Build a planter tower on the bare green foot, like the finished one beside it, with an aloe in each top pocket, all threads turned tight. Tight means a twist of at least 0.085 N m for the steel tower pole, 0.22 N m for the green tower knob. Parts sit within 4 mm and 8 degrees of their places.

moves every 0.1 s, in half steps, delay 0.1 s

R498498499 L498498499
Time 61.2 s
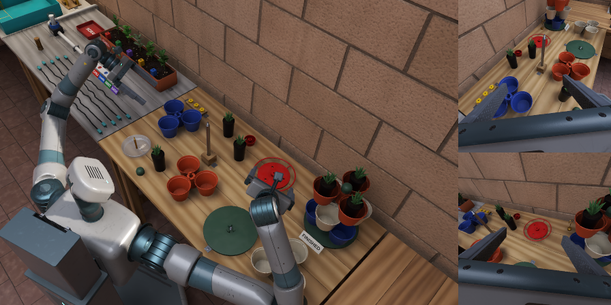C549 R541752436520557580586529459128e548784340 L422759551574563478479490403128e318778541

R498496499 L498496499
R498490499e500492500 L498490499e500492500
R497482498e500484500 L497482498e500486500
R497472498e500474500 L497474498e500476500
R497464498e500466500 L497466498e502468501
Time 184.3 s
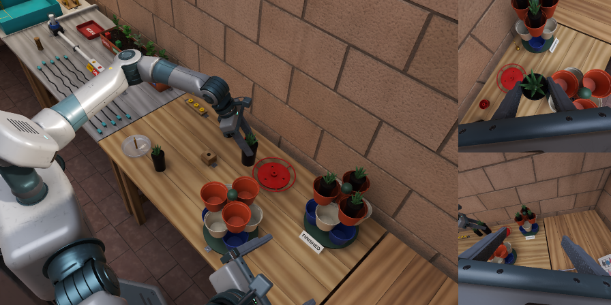C549 R531669322557557559554529421128e489701235 L525744460547588491479501402058e421695511

L506468370500516500500e565482449
L501476370500518500500e562484449
L489486369499518498500e554490453
L476496372499518498500e546496458
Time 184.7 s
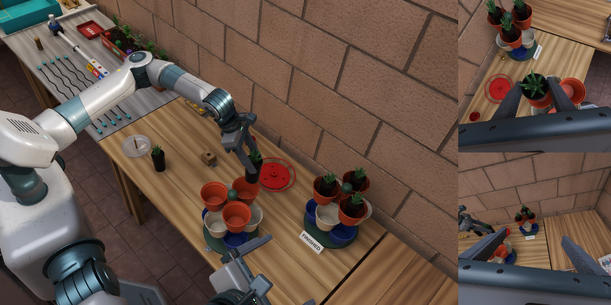C549 R531669321557557559554529421128e489701235 L526740439546588487470501405058e429692504

L457518381497520500500e535510467
L442532397498520501500
L436542426500516500500
L438544453500512500500
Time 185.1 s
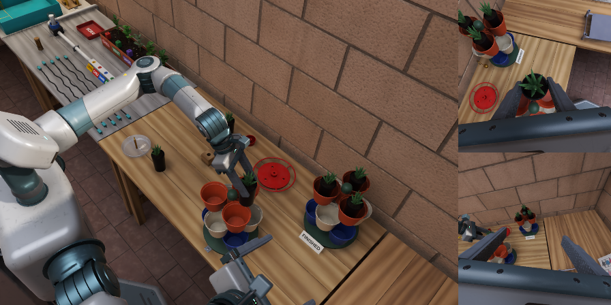C549 R531669321557557559554529421128e489701235 L519743418544588481459500409058e436692498

L458532479
L478514493498504501500
hold
hold
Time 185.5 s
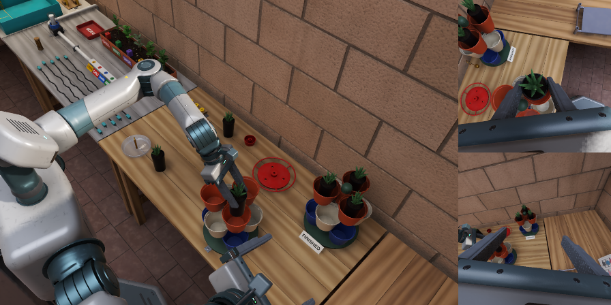C549 R530669322557557559554529421128e489701235 L513749414543588479455500410058e436696498

L498528501
L498558501
L497586503
L497592503
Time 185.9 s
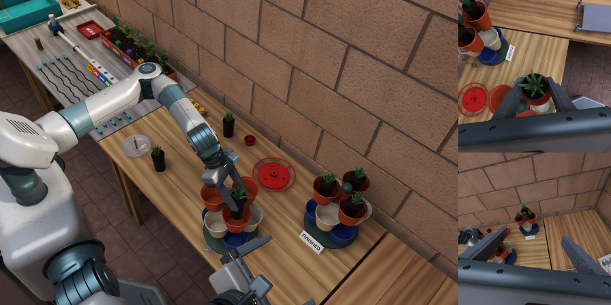C549 R531669321557557559554529421128e489701235 L513757414543588479455500411058e436702499

L496586501e499554498
L496568501e497542500
L496540501e500524497
hold
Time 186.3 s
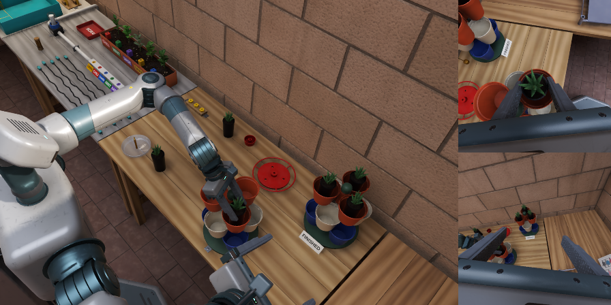C549 R531669322557557559554529421128e489701235 L513770414543588478455500411058e435709499

L497502500
hold
hold
L497500500500500500521
hold
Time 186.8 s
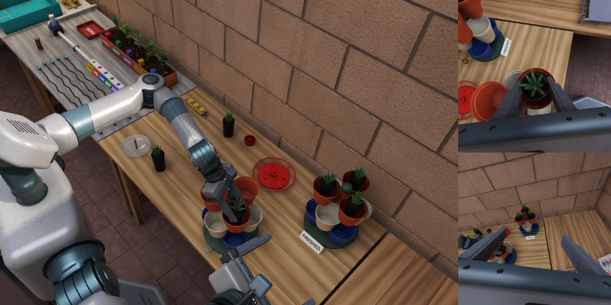C549 R531669322557557559554529421128e489701235 L513771414543588479455500411060e435710499

hold
hold
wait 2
L481466509
L462438520500498500500
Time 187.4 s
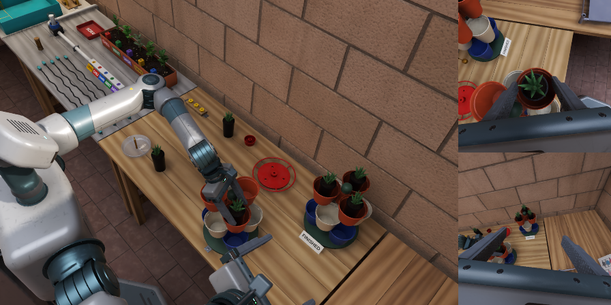C549 R531669322557557559554529421128e489701235 L513771414543588479455500411079e435710499

L435424541500490500500
L412434558500482500505
L401454575500472500500e426468561
L400474589500466500504e415478563
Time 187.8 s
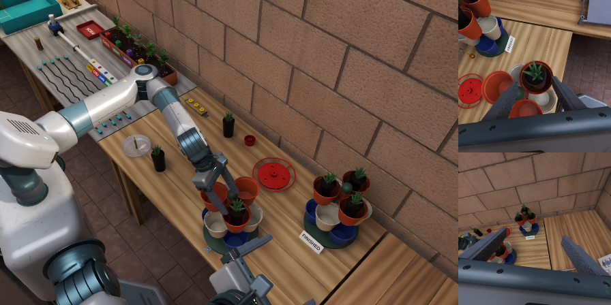C549 R531669321557557560554529421128e489701235 L504760420544588481460500408083e428704505

L419488608500462500500e408488562
L440494623500460500503e404496557
L466498635500458503500e406500550
L483502639500458503500e415502542
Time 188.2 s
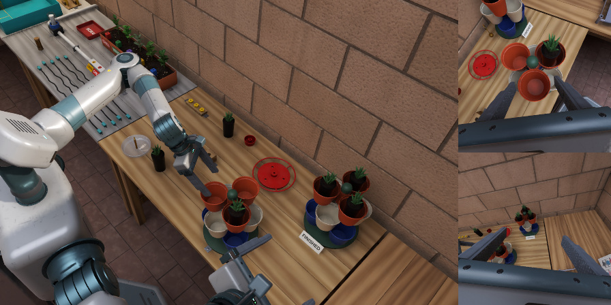C549 R530669322557557560554529421128e489701235 L488757441548587492484500401090e407701519

L498504642501460502500e424500534
L506506641502462499505e431502528
L511508641502462499500
L513514640500462500500
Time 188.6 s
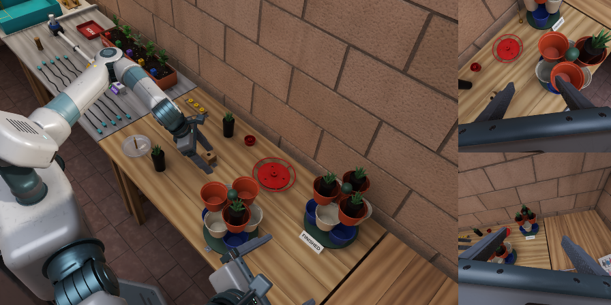C549 R531669322557557560554529421128e489701235 L488758463548588503506500400095e397701523

L516522640500462500500
L516528637500462500503
L516534637502462499500e474518507
L515538633502462499500e483514504
